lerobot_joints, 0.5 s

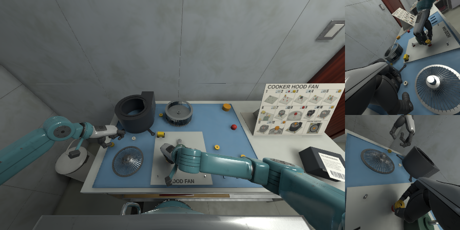R joints 40 22 -79 117 11 -75 50, 340 21 846, 0 1 -100, 80 60 0, 8, tips 12 31 124, 15 63 125, 6 45 63. L joints 13 61 -21 117 71 -57 -21, 398 274 903, 0 0 -100, -63 78 0, 16, tips 17 -25 107, 17 -69 108, 6 -44 74. Torso joints 351. Base. Head 0 49. Camera 132 0 1405, 66 0 -75, 0 -100 0
{"right_j1.pos": 40.1, "right_j2.pos": 22.4, "right_j3.pos": -79.2, "right_j4.pos": 117.3, "right_j5.pos": 11.0, "right_j6.pos": -74.9, "right_j7.pos": 50.0, "right_grip.pos": 9, "right_thumb_x.pos": 12.4, "right_thumb_y.pos": 30.7, "right_thumb_z.pos": 123.6, "right_index_x.pos": 15.2, "right_index_y.pos": 62.8, "right_index_z.pos": 124.9, "right_middle_x.pos": 6.3, "right_middle_y.pos": 45.3, "right_middle_z.pos": 62.9, "left_j1.pos": 12.6, "left_j2.pos": 61.2, "left_j3.pos": -21.4, "left_j4.pos": 117.2, "left_j5.pos": 71.3, "left_j6.pos": -57.2, "left_j7.pos": -20.5, "left_grip.pos": 17, "left_thumb_x.pos": 17.2, "left_thumb_y.pos": -24.8, "left_thumb_z.pos": 106.9, "left_index_x.pos": 17.1, "left_index_y.pos": -68.7, "left_index_z.pos": 107.9, "left_middle_x.pos": 6.3, "left_middle_y.pos": -43.7, "left_middle_z.pos": 74.0, "t1.pos": 351.2, "forward.pos": 0.0, "left.pos": 0.0, "turn_left.pos": 0.0, "pan.pos": 0.0, "tilt.pos": 48.7}

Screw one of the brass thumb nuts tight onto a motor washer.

{"right_j1.pos": 39.9, "right_j2.pos": 22.2, "right_j3.pos": -79.1, "right_j4.pos": 117.3, "right_j5.pos": 10.7, "right_j6.pos": -75.4, "right_j7.pos": 50.4, "right_grip.pos": 0, "right_thumb_x.pos": 27.4, "right_thumb_y.pos": 61.7, "right_thumb_z.pos": 109.6, "right_index_x.pos": 20.2, "right_index_y.pos": 36.8, "right_index_z.pos": 112.9, "right_middle_x.pos": 6.3, "right_middle_y.pos": 45.4, "right_middle_z.pos": 62.9, "left_j1.pos": 12.6, "left_j2.pos": 61.3, "left_j3.pos": -21.4, "left_j4.pos": 117.2, "left_j5.pos": 71.4, "left_j6.pos": -57.1, "left_j7.pos": -20.6, "left_grip.pos": 61, "left_thumb_x.pos": 17.3, "left_thumb_y.pos": 5.3, "left_thumb_z.pos": 124.2, "left_index_x.pos": 14.7, "left_index_y.pos": -101.6, "left_index_z.pos": 124.6, "left_middle_x.pos": 6.4, "left_middle_y.pos": -43.5, "left_middle_z.pos": 73.2, "t1.pos": 351.2, "forward.pos": -0.1, "left.pos": 0.1, "turn_left.pos": 0.0, "pan.pos": -0.2, "tilt.pos": 48.8}
